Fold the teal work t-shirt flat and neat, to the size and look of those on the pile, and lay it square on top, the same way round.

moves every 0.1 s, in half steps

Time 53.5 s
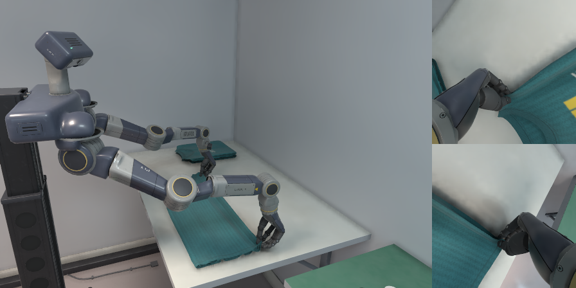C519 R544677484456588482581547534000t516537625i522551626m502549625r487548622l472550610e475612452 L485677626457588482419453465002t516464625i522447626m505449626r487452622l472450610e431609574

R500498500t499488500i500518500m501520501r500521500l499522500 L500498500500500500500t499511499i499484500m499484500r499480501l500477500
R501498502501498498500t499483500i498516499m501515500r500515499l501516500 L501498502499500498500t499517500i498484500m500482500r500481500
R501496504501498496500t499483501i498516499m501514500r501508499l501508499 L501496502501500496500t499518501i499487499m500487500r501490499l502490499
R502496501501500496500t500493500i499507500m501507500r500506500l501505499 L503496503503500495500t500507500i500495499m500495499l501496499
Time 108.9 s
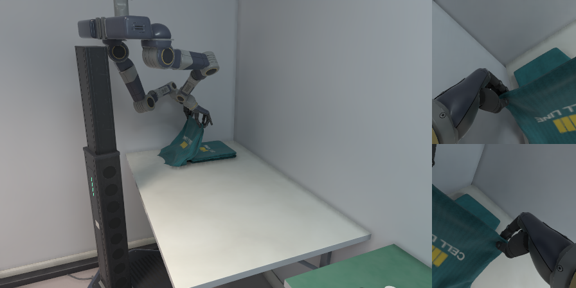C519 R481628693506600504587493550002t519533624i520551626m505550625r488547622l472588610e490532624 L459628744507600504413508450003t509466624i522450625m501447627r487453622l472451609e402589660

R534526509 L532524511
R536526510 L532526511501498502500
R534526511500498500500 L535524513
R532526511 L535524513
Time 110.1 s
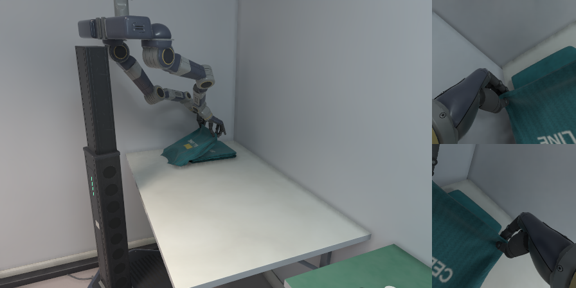C519 R501644701505600503585494552002t519533624i520551626m505550625r488547622l472588610e486547623 L479644753505600502415505448003t509466624i522450625m501447627r487453622l472451609e414579674

R510506499 L509506502
hold
R499498496i499479490
hold
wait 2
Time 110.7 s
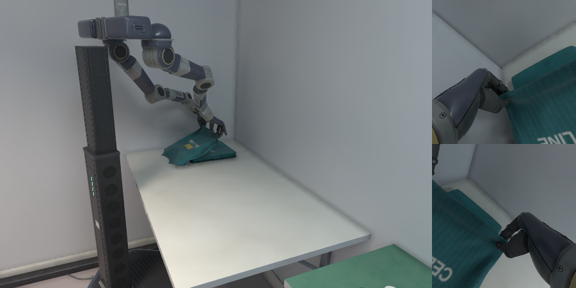C519 R502645702505600503585494552002t519533624i521551626m505550625r488547622l472588610e485548623 L479645753505600503415505448003t509466624i522450625m501447627r487453622l472451609e415578675

hold
hold
L497496497
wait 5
L499496498
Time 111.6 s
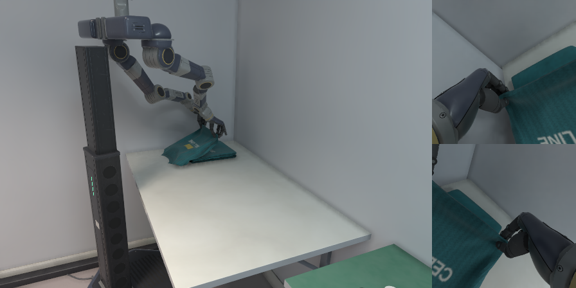C519 R502645702505600503585494552002t519533624i521551626m505550625r488547622l472588610e485548623 L479645753505600503415505448003t509466624i522450625m501447627r487453622l472451609e415578675

Re501502502 Le507500502
hold
R499496496e506504500 Le504510501
Re510506497 Le504516499
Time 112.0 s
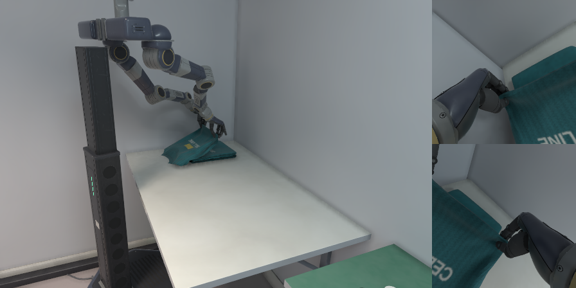C519 R502645702505600503585494552002t519533624i521551626m505550625r488547622l472588610e486548623 L479645753505600503415506448003t509466624i522450625m501447627r487453622l472451609e415579674

Re510508497 Le504520499
R501496498e510508499 Le504518501
Re510508497 Le504522501
Re512510497 Le504524499
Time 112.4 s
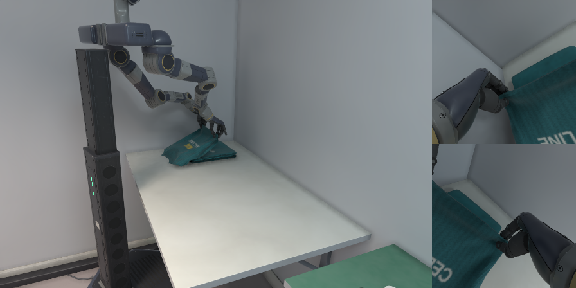C519 R502645702505600503585494552002t519533624i521551626m505550625r488547622l472588610e489549622 L479645753505600503415505448003t509466624i522450625m501447627r487453622l472451609e416585673

Re512512497 Le504526501
Re512512497 Le506528500
Re512512497 L499496498e506530500
Re513512496 Le507530502
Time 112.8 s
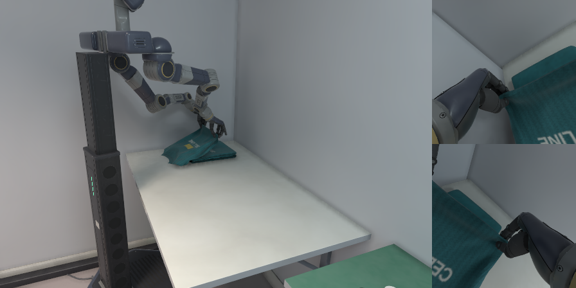C519 R503645702505600503585494552002t519533624i521551626m505550625r488547622l472588610e492551621 L479645753505600503415505448003t509466624i522450625m501447627r487453622l472451609e416592672

Re512514497 Le507532502
Re511516495 Le509534502
Re511518495 L499496496e509534502
Re511518495 Le509532504
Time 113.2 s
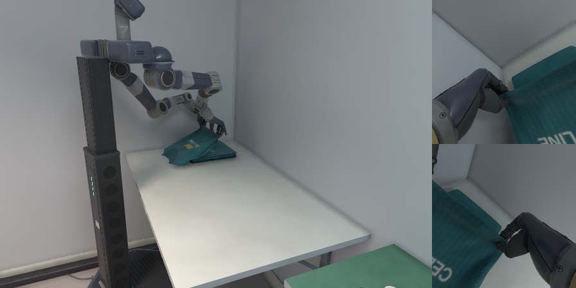C519 R503645702505600503585494552002t519533624i521551626m505550625r488547622l472588610e495554620 L479645753505600503415506448003t509466624i522450625m501447627r487453622l472451609e417600672

Re509516495 Le510530505
Re509516495 Le510530505
Re509518495 Le510530507
Re507518494 Le510530507
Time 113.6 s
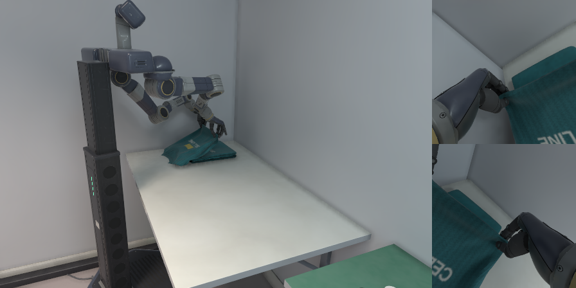C519 R503645702505600503585494552002t519533624i521551626m505550625r488547622l472588610e497558619 L479645753505600503415505448003t509466624i522450625m501447627r487453622l472451609e419607672

Re507518494 Le510530507
Re507520494 Le511528509
Re505520494 Le511526509
Re505518494 L499498498e511526509
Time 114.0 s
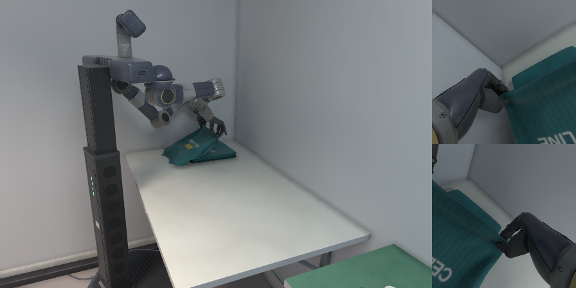C519 R503645702505600503585494552002t519533624i521551626m505550625r488547622l472588610e499561617 L479644753505600503415505448003t509466624i522450625m501447627r487453622l472451609e421614673

Re503518495 Le511526509
Re503520495 Le511526509
Re503522495 Le511526509
Re503522495 Le512524511
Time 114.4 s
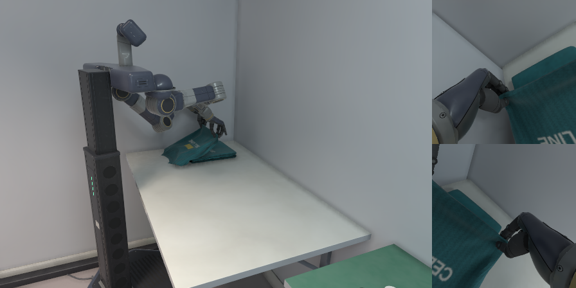C519 R503645702505600503585494552002t519533624i521551626m505550625r488547622l472588610e500565616 L479645753505600503415505448003t509466624i522450625m501447627r487453622l472451609e423621674

Re503520495 Le512522511
Re501520496 Le511522509
Re501520496 Le512522511
Re501522496 Le512522511
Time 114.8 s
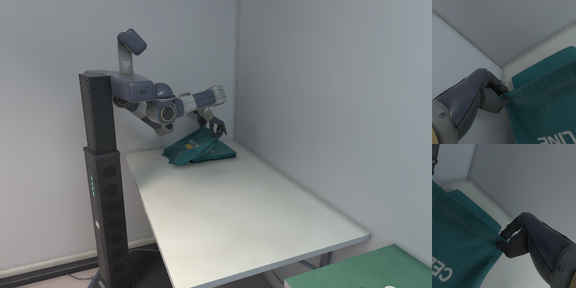C519 R502645702505600503585494552002t519533624i521551626m505550625r488547622l472588610e500569614 L479645753505600503415505448003t509466624i522450625m501447627r487453622l472451609e425627676

Re501522496 Le512522511
Re499520496 Le509518510
Re499518498 Le509514508
Re499516498 L499500498e506510507
